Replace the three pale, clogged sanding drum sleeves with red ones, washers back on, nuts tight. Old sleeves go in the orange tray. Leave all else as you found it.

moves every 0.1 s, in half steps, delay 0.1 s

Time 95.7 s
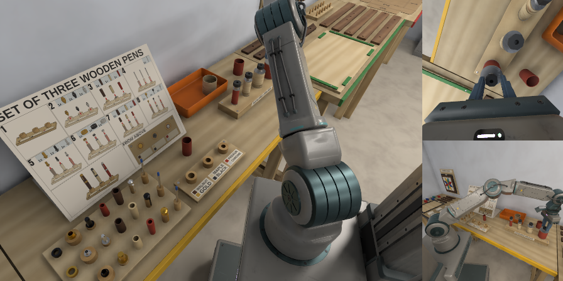C547 R569632483500600500400500507035e547563399

R501502498501404498500
R503500499501380498500
R503500499500374500500
R503500499500374500500
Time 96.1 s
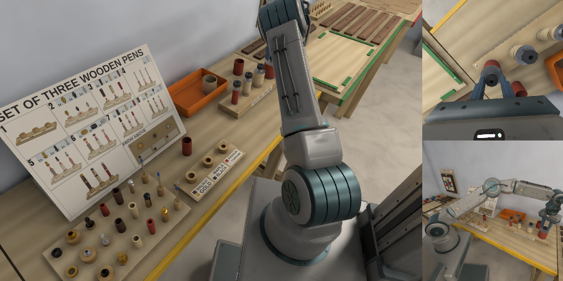C547 R569633483500600500412500453033e549561398

R500498500500374500500
R498498499501374498500
R500500500499374497500
R502500501499374497500
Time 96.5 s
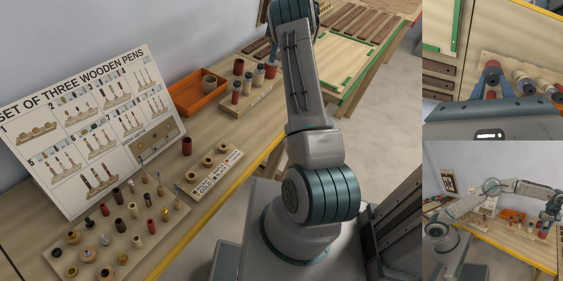C547 R569632483500600500482500402033e553559398

R500500500500374500500
R501500498500374500500
R501500498498374499500
R500500500498374499500
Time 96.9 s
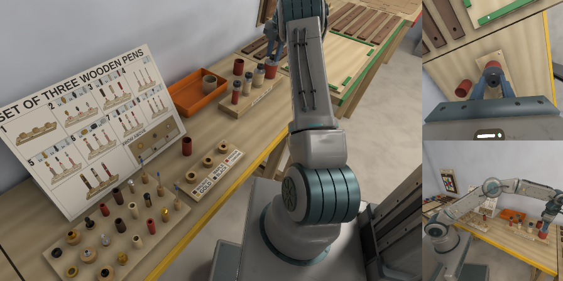C547 R570632483500600500566500425033e558557397

R500500500500376500500
R498500499500376500500
R498500499501374498500
R497500501501374498500
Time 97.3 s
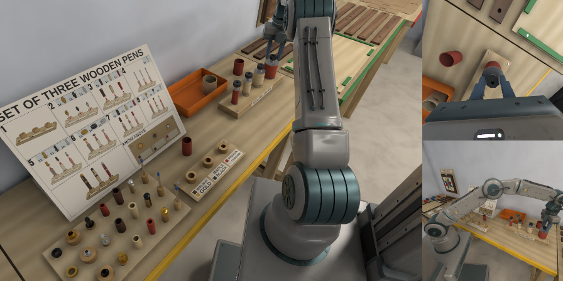C547 R570633483500600500600500504033e562557397

R500500500500374500500
R501500498498374499500
R503500499499374497500
R500500500501374498500
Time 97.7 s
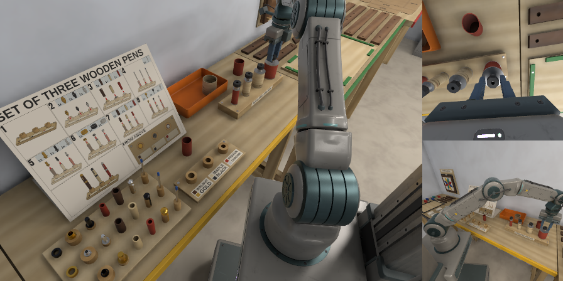C547 R569633483500600500559500581033e566556397

R498500499500374500500e531502500
R500500500500374500500
R500500500500374500500
R500500500500374500500
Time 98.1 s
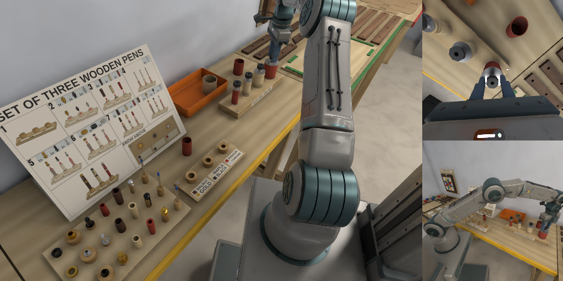C547 R569633483500600500473500596033e572557396

R500500500498374499500
R500500500500376500500
R498500499500384500500
R501500498500424500500
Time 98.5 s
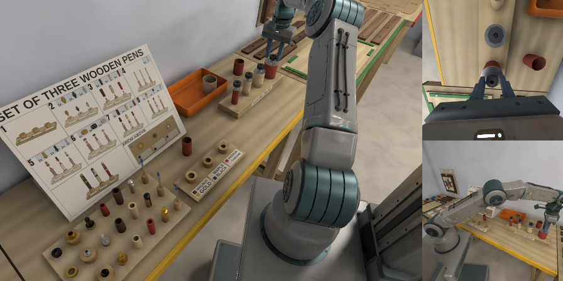C547 R569633483500600500408500539033e576558397

R502500501500470500467
hold
R498500499500500500500
hold
